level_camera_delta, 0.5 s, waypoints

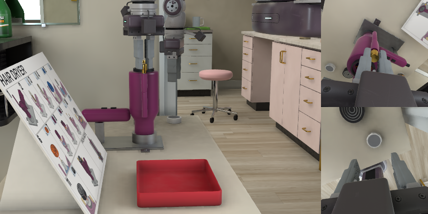R 44 209 1526, 0 100 0, 20 0 98, 62. L -43 133 1215, 0 100 0, -93 0 -37, 16. Base. Camera 361, 0 20 98, 100 0 0

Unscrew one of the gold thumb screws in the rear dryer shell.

R500500500500500500500 L501500499500432500484 B500500500
